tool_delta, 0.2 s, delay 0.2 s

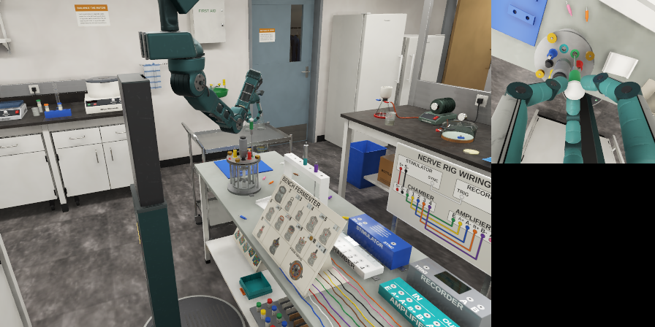R 20 476 1756, 3 100 6, 29 4 -96, 19, tips 0 -16 152, 17 10 152, -16 9 152. Base. Camera 875, -1 38 92, 100 2 0

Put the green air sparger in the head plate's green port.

R498501526500500500485t500519490i473487482m527487482 B500500500
